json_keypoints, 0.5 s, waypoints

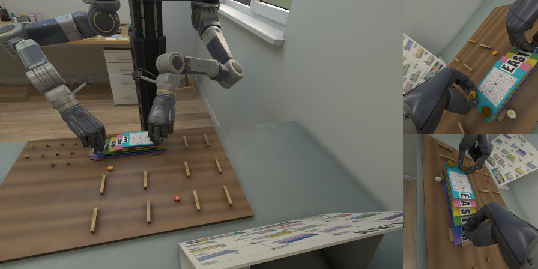R 407 -334 837, 0 1 -100, 82 57 1, 0, tips 14 40 123, 23 49 124, 6 49 125, -10 41 60, -21 40 55. L 480 -153 870, 0 0 -100, -82 58 0, 11, tips 16 -33 124, 25 -59 126, 5 -59 125, -10 -41 61, -21 -40 55. Base. Camera 1000 -305 1311, -67 41 -62, 47 88 8
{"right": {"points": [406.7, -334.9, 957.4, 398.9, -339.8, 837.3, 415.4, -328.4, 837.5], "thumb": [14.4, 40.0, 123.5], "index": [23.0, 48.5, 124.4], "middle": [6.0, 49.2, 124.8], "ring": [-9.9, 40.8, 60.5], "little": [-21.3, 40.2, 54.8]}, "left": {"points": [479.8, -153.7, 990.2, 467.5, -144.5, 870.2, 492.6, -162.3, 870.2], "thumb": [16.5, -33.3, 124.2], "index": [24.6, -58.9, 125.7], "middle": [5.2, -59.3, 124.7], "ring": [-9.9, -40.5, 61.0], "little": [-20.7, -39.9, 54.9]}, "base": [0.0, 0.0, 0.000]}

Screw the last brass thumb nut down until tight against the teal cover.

{"right": {"points": [406.8, -335.9, 952.6, 398.2, -341.4, 832.6, 414.7, -330.1, 832.6], "thumb": [14.7, 43.5, 122.3], "index": [24.0, 48.7, 124.5], "middle": [5.9, 48.1, 124.3], "ring": [-10.0, 40.5, 60.5], "little": [-20.9, 40.2, 54.8]}, "left": {"points": [481.3, -153.8, 989.7, 478.1, -143.9, 869.7, 485.2, -163.1, 869.7], "thumb": [16.1, -61.0, 112.7], "index": [20.6, -43.0, 119.7], "middle": [5.8, -47.8, 119.5], "ring": [-9.8, -41.8, 56.9], "little": [-20.7, -40.0, 52.3]}}
